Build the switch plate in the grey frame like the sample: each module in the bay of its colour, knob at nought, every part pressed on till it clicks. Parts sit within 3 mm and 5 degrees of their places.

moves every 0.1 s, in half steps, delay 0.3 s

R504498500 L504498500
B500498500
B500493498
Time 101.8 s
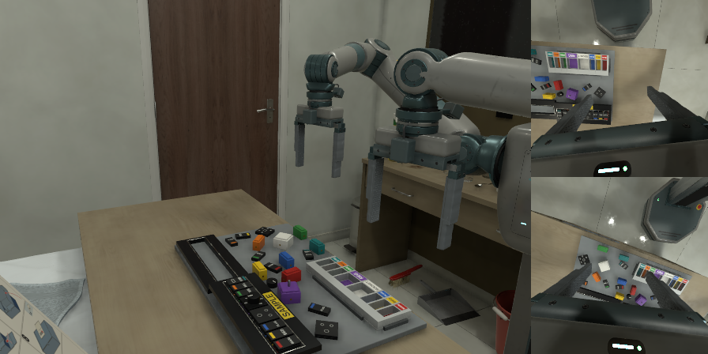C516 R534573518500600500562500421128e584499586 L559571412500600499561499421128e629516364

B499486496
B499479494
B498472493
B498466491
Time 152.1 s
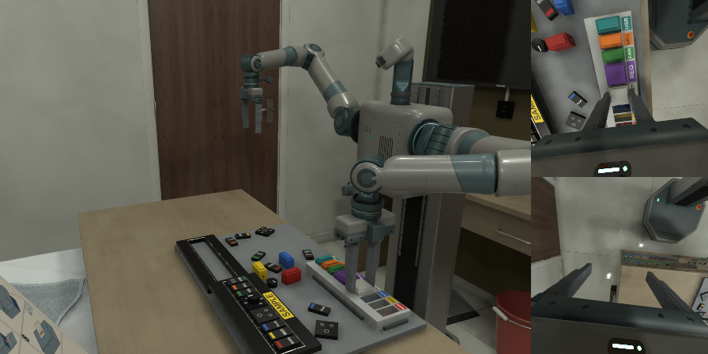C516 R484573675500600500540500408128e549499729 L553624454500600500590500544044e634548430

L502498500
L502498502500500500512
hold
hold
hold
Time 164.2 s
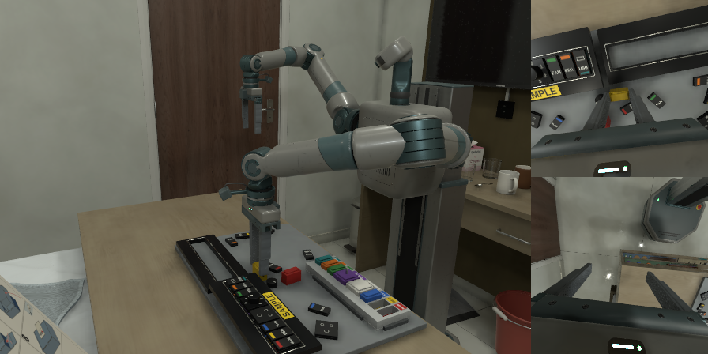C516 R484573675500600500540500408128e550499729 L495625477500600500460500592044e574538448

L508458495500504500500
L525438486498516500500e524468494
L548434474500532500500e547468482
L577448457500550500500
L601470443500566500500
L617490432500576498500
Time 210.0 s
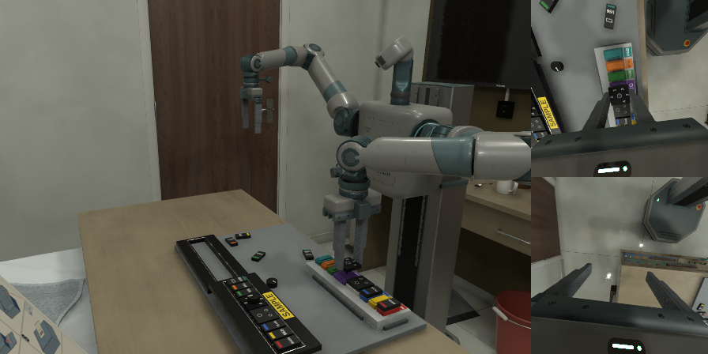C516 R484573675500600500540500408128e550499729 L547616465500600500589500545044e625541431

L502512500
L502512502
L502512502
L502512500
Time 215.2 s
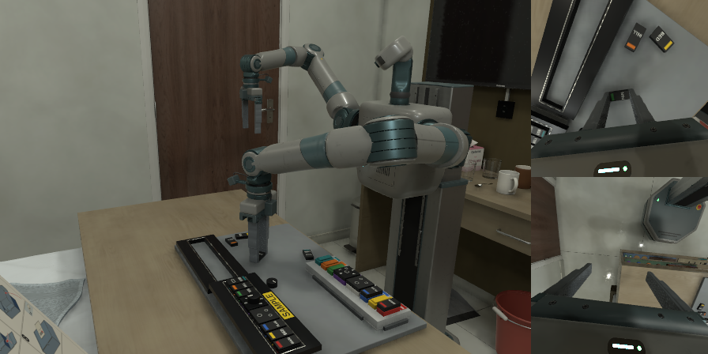C516 R484573675500600500540500408128e550499729 L494630502500600500544500590044e563539456

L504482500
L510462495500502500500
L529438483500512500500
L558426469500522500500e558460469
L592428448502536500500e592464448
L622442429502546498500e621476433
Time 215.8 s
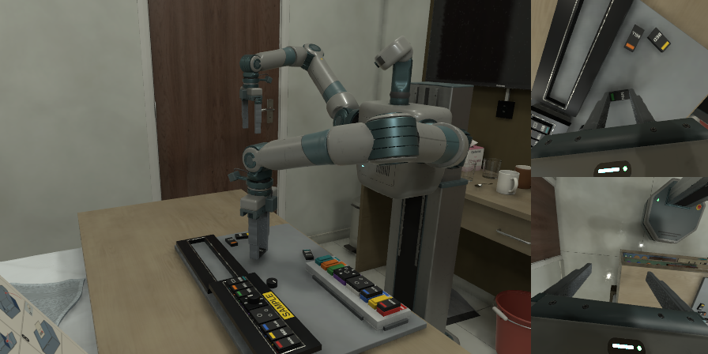C516 R484573675500600500540500408128e550499729 L495626501499600500544501590045e564538455

L640466420500552498500
L645488417500554498500
L644506419500554498500
L636518424500552498500
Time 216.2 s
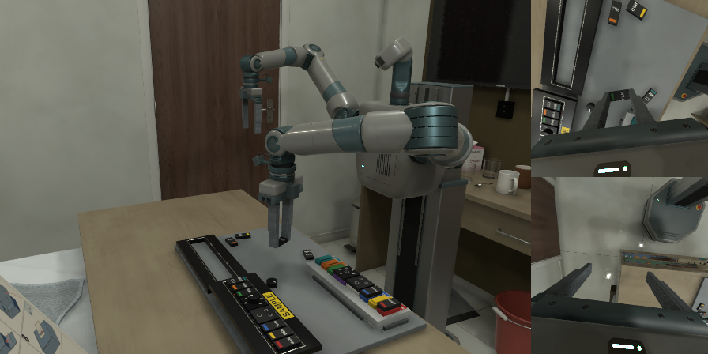C516 R484573675500600500540500408128e550499729 L511614492499600500564500577044e579532447

L607526441500540498500
L575530457500528498500e578528479
L540526478500516498500
L517516490
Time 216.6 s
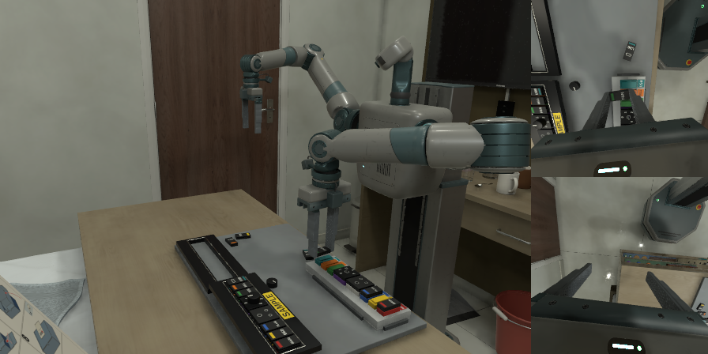C516 R484573675500600500540500408128e550499729 L536615478499600501585501553044e606536435

hold
hold
hold
L502502502
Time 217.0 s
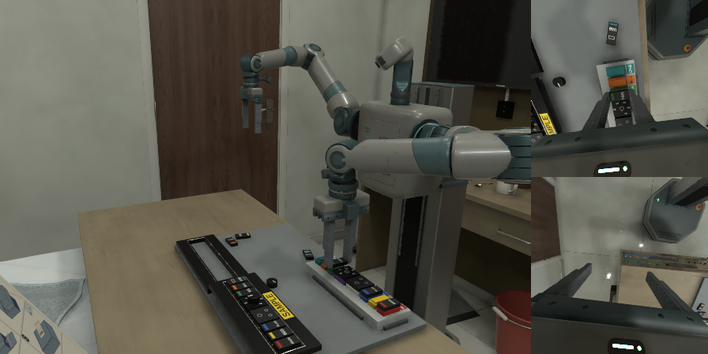C516 R484573675500600500540500408128e550499729 L543619474500600501590500544044e617540432

L502504502
L502508500498500500500
L502510500
L502512500
L502512500
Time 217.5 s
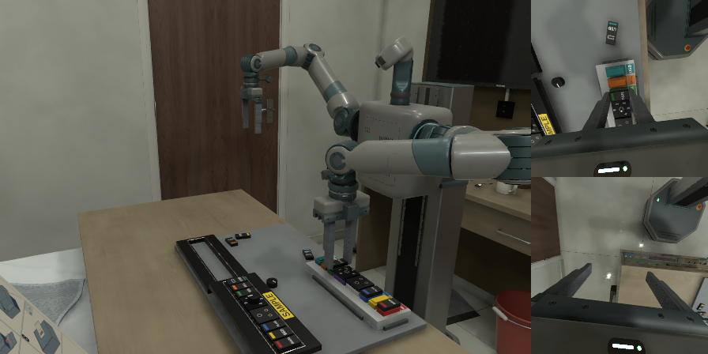C516 R484573675500600500540500408128e550499729 L543620474500600501590500544044e617541432

L502514500
L502518500
L502522500
L502524500
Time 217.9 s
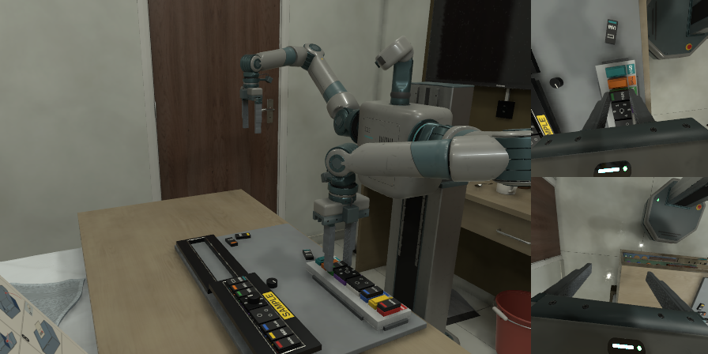C516 R484573675500600500540500408128e550499729 L543621474500600500590500544044e616541432

L502526500
hold
hold
L502512500
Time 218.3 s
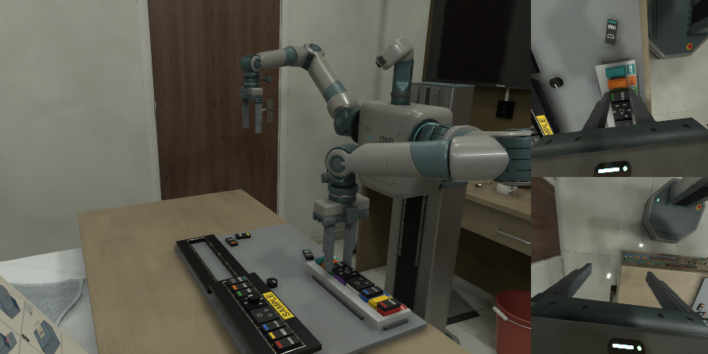C516 R484573675500600500540500408128e550499729 L543622474500600499590501544044e616542432

L502502500
L502500500
L502498500502500502512
hold
L502498500500500500500
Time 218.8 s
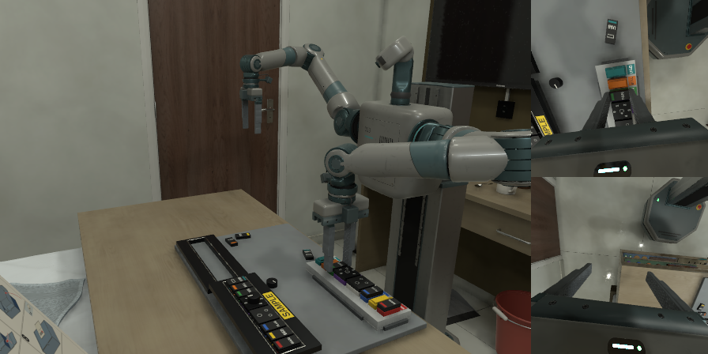C516 R484573675500600500540500408128e549499729 L543622474500600500590500544044e616542432

L502498500
L502496500
L500484500
L496468504500496502500
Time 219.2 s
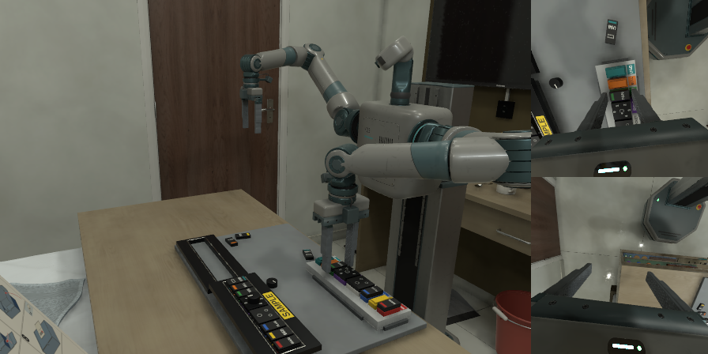C516 R484573675500600500540500408128e550499729 L543622474500600500590500544056e616542432

L479458516500486502500e475470510
L461458534500472500500
L430470552500452498500
L408484570500438500500
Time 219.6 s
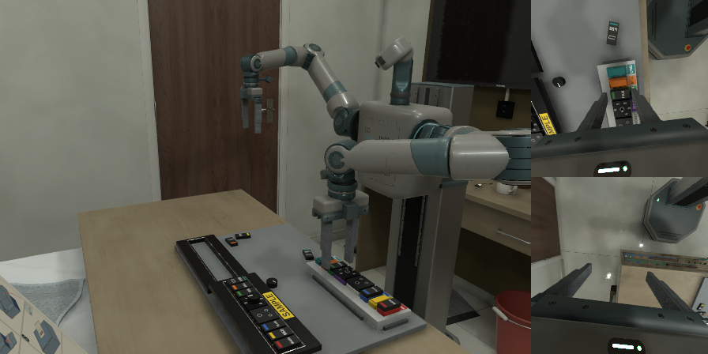C516 R484573675500600500540500408128e550499729 L542618474500600500589500545056e616541432

L394496579500428500500
L391500584500426500500e368472556
L389498584500424500500e369474566
L389498584500424502500e374478573
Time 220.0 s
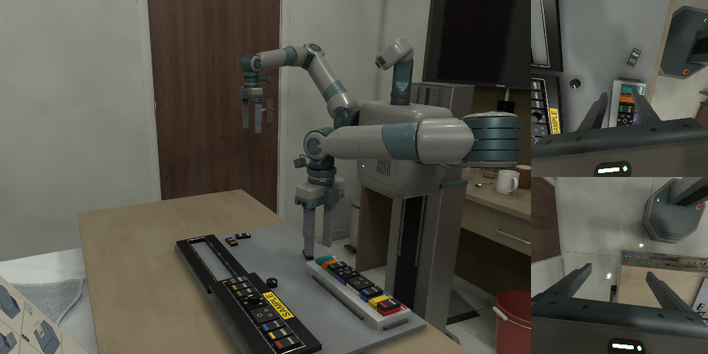C516 R484573675500600500540500408128e550499729 L529614484500600500571500570056e602534436

L391500584500424502500e382484576
L391500582500424502500e389488582
L391500582500424502500
L389500582500424502500
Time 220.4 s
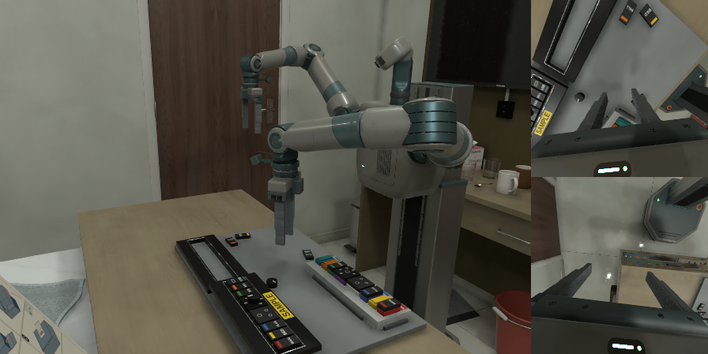C516 R484573675500600500540500408128e550499729 L509614499501600500532500595056e578530448

L392514580500426502500
L400530575500430502500
L421544557500444502500
L445548539500462502500
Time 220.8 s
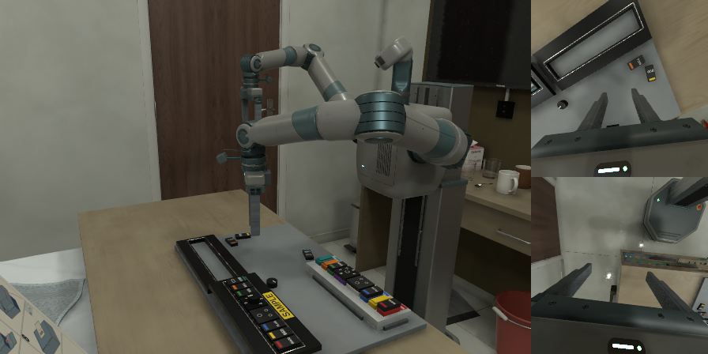C516 R484573675500600500540500408128e550499729 L489614514501600500485500599056e558528463

L473540518500480502500
L491524507
L500510498
hold
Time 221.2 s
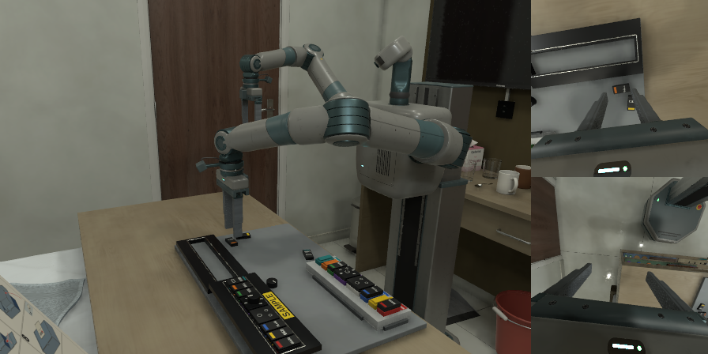C516 R484573675500600500540500408128e550499729 L475622524501600500454501589056e545533478

hold
hold
L502512498
L502526498
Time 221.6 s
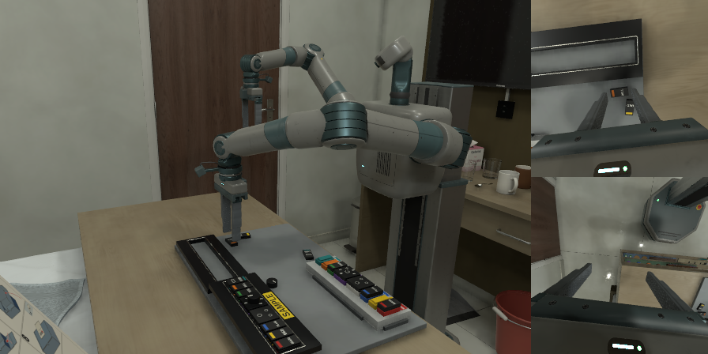C516 R484573675500600500540500408128e550499729 L474624524500600500452500588056e543535479

L502530498
L502524500
L502512500
hold
hold
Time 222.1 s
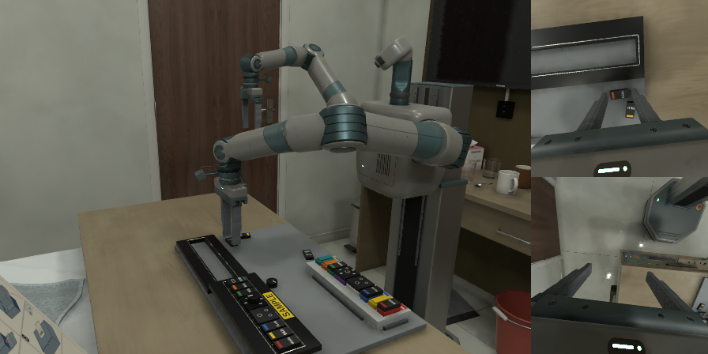C516 R484573675500600500540500408128e550499729 L474628524500600500453500588056e543537479

L504498498500498502475
hold
L502498498
L502498500500500500500
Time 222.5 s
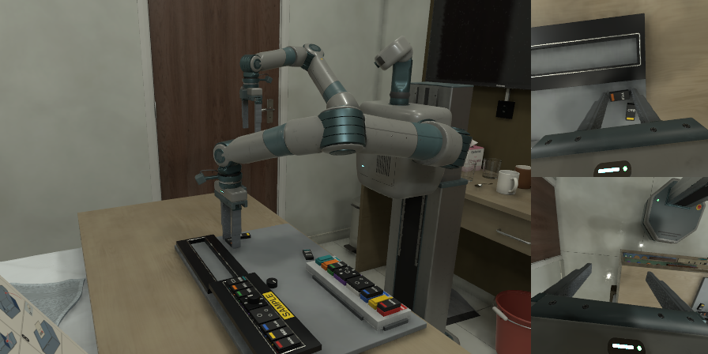C516 R484573675500600500540500408128e550499729 L474629524500600500453500588056e542538479

hold
hold
L504480498500502500500
L508460495500504500500e506474501
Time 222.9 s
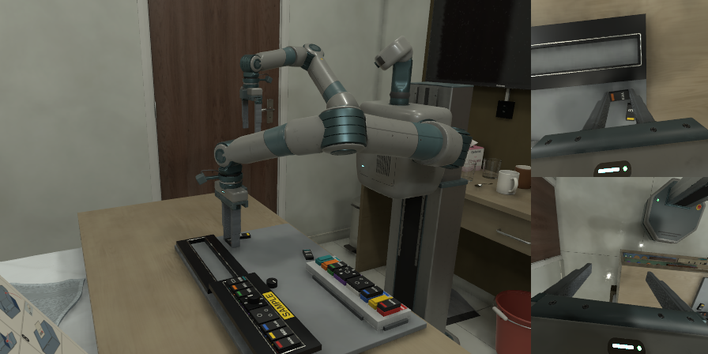C516 R484573675500600500540500408128e550499729 L474630524500600500452500588044e543538479

L527436482500518500500
L551428467500534500500
L584438447500556500500
L608460428500572500500
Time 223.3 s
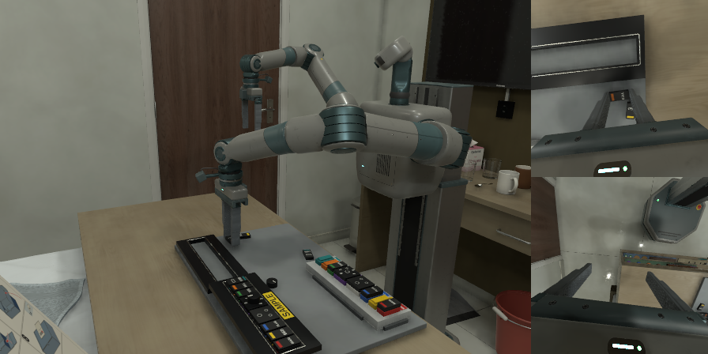C516 R484573675500600500540500408128e550499729 L474627524500600500453500588044e543536478

L623482417500584498500
L627494415500588498500
L629498415500590498500e614512406
L631500414500590498500e623514411
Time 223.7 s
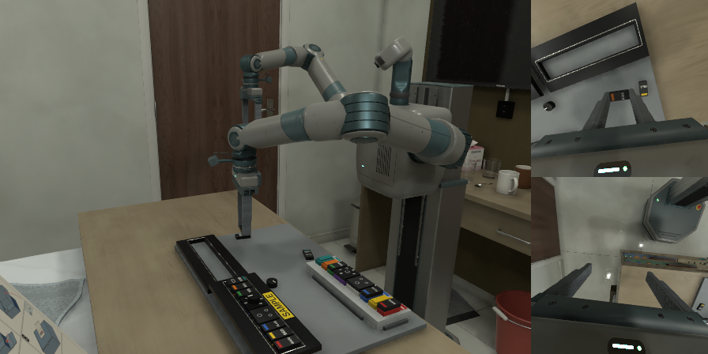C516 R484573675500600500540500408128e550499729 L487616516499600500481500598044e555529467

L631500414500590498500e629520417
L631502414500590498500e634526424
L627506415500586498500e637530434
L619512419500582498500e632530446
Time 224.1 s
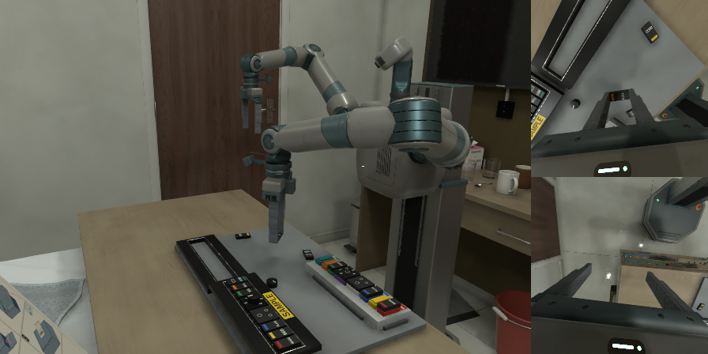C516 R484573675500600500540500408128e550499729 L509615500499600500536501593044e576530449

L595516438500564498500
L567518458500546498500
L536514479500524498500
L515510491
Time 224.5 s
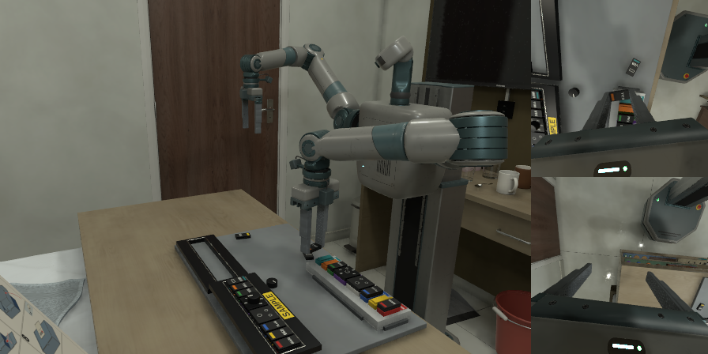C516 R484573675500600500540500408128e550499729 L532616485499600500579500562044e601535437

hold
hold
hold
L502500500498500502500
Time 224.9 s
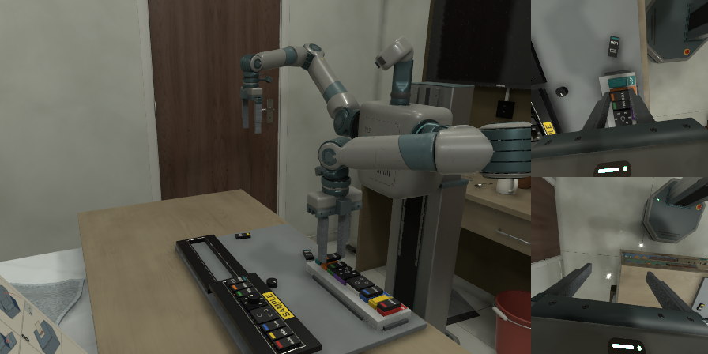C516 R484573675500600500540500408128e550499729 L540619480500600501590499544044e610538433

L502504500
L502508500
L502510500
L502512500
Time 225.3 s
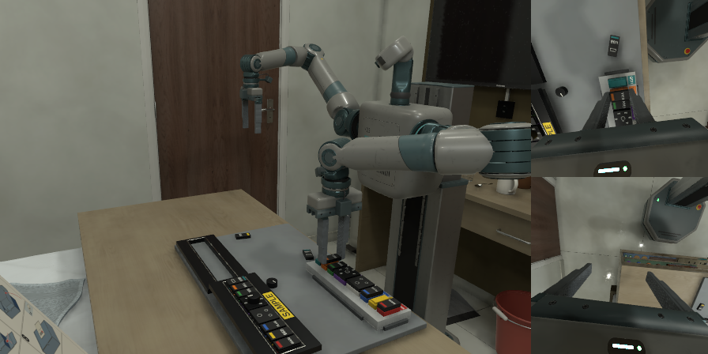C516 R484573675500600500540500408128e550499729 L540620480500600500590500544044e610538433

L502512500
L502512500
L502516500
L504522500
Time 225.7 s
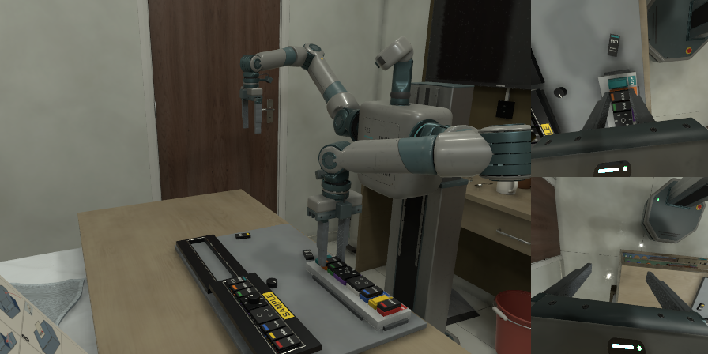C516 R484573675500600500540500408128e550499729 L540621480500600500590500544044e610539433

L504526500
hold
hold
L502512500
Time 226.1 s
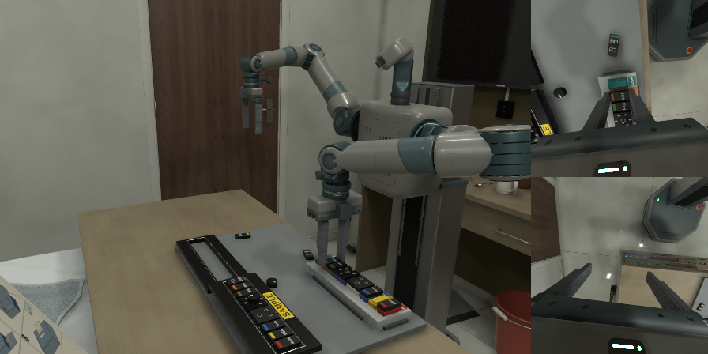C516 R484573675500600500540500408128e550499729 L540622480500600499590501544044e610540433

L502500500
L502498500
L502498500500500500512
hold
hold
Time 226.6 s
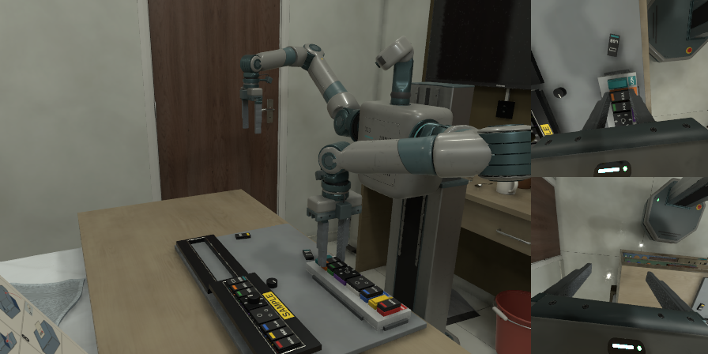C516 R484573675500600500540500408128e549499729 L540622480500600499590500544044e610540433

hold
L502496500
L502488500
L498478504
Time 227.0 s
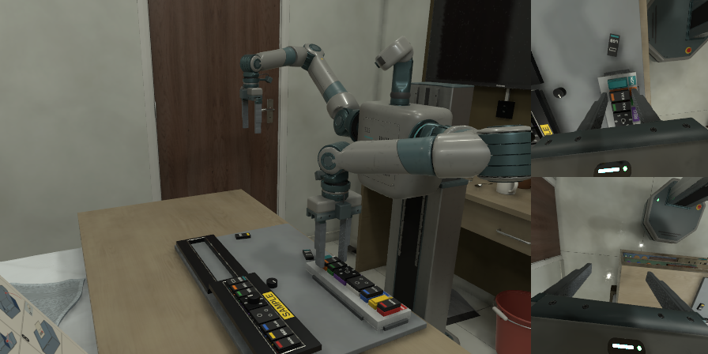C516 R484573675500600500540500408128e550499729 L540622480500600499590500544056e610540433

L480470520500502500500
L459470542502504500500e441474519
L432480568500508500500e404466532
L409490588500508500500
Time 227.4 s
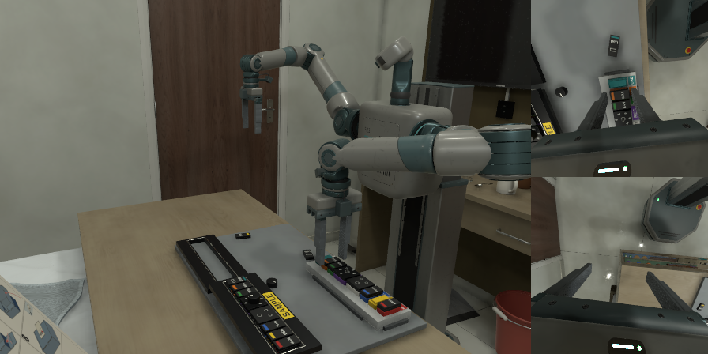C516 R484573675500600500540500408128e550499729 L540619480500600499590500544056e610539433

L394496601500510500500
L391498606500510500500
L391498606500510502500e364490578
L393500606502510502500e373494585
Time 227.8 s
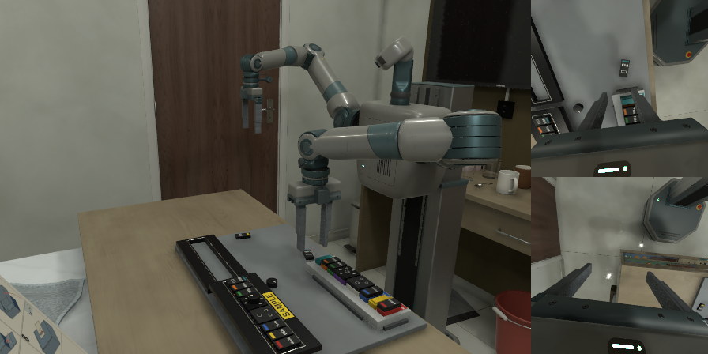C516 R484573675500600500540500408128e550499729 L527616492500600499592500540056e595534439

L391498606502510504500e381496591
L391500606500510502500
L392510602500510502500
L400522595500510502500
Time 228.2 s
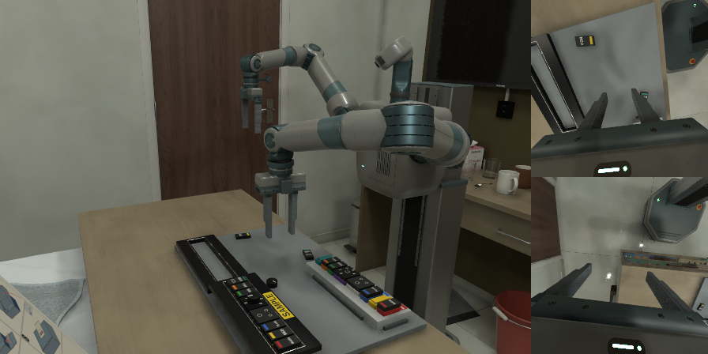C516 R484573675500600500540500408128e550499729 L507616511501600500594499534056e570532452

L422534575
L446538551500506504500
L474530524
L491518507
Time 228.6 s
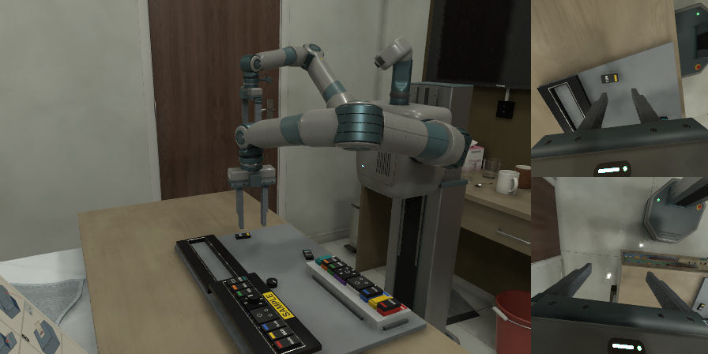C516 R484573675500600500540500408128e550499729 L487619530501600500596499528056e550534470

hold
hold
hold
L502514498
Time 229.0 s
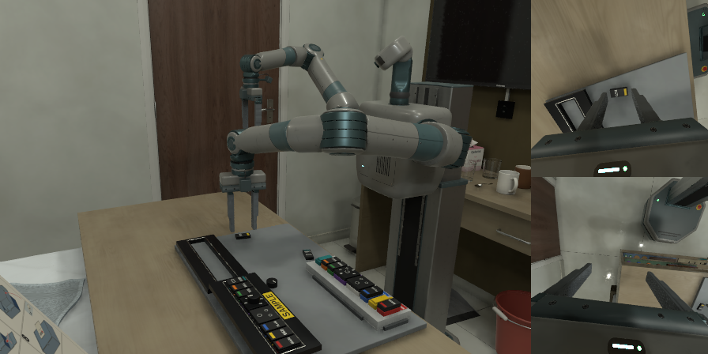C516 R484573675500600500540500408128e550499729 L482624535500600500596500527056e543538478

L502526498500498500500
L502530498
L500522500
L502512500
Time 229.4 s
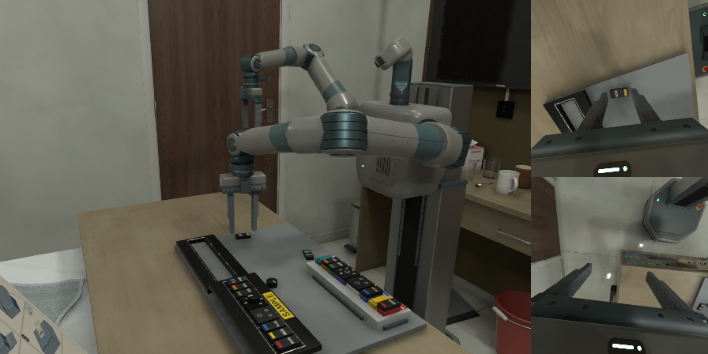C516 R484573675500600500540500408128e550499729 L482625535500600500596500527056e543539477

hold
hold
L502500500502500500475
hold
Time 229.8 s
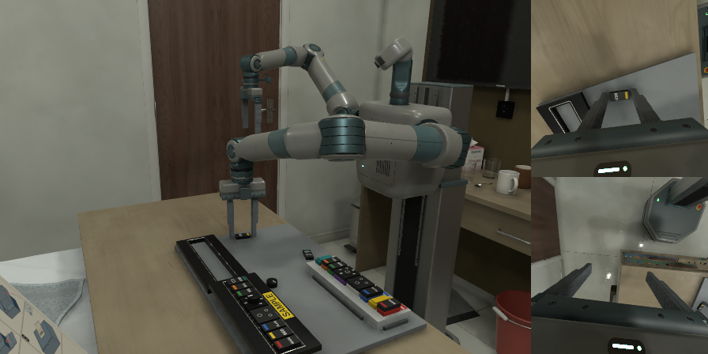C516 R484573675500600500540500408128e550499729 L482629535500600500596500527056e542542478

hold
hold
hold
hold
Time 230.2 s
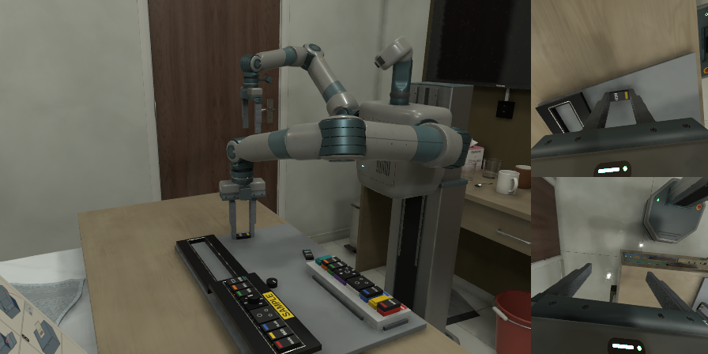C516 R484573675500600500540500408128e550499729 L482629535500600500596500528044e542542477

L504482498
L507464493500496500500
L518438478500480500500e519458486
L537424459500460500500e537444469
L558426431500432500500e563440442
L576442409500412498500e580448427
L587466396500398498500
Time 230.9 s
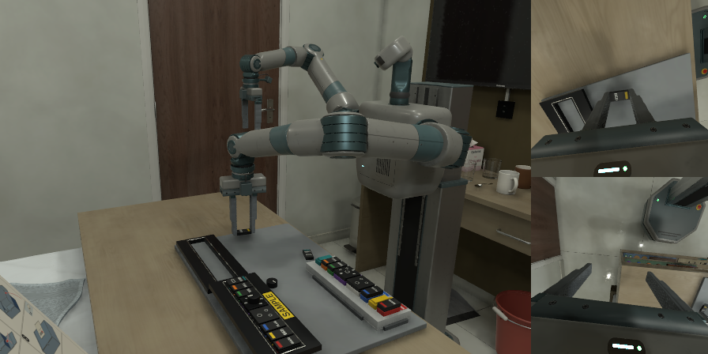C516 R484573675500600500540500408128e550499729 L483624534500600500595500531044e544539476

L591484390500392498500
L591496392500392498500
L591498392500392498500
L591498392500392498500e609484434
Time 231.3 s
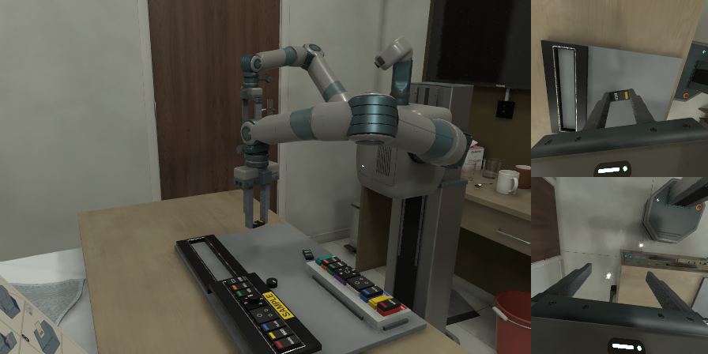C516 R484573675500600500540500408128e550499729 L495614519499600500569500572044e558529464

L593498392500390498500
L591498392500390498500
L591498390500390498500
L591500390500392498500
